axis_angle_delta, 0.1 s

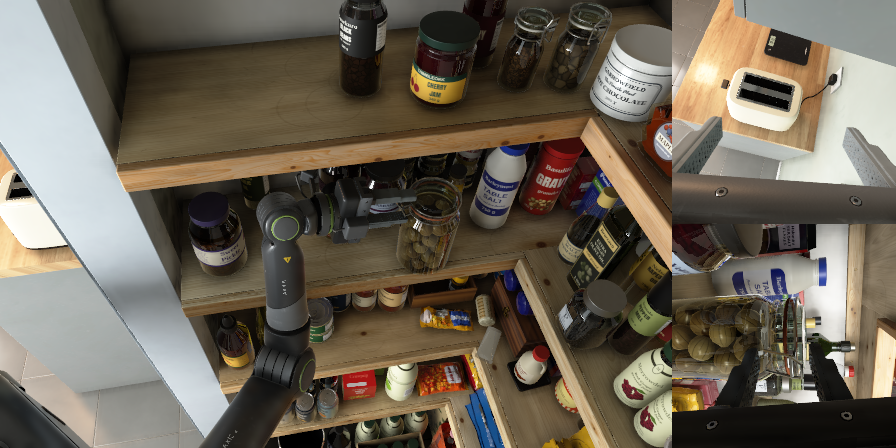R 706 -232 1473, 76 -63 -16, 13 -10 99, 44. L 380 549 1513, 45 47 -76, 80 -59 11, 110. Camera 191 -458 2130, 50 35 -79, 58 -82 0

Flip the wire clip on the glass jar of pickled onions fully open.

right position: -0.5 0.5 0.1; rotation: 0.74 0.59 0.31 1.6; gripper: 4.9
left position: 0.1 0.0 -0.1; rotation: 0.54 0.67 -0.51 0.2
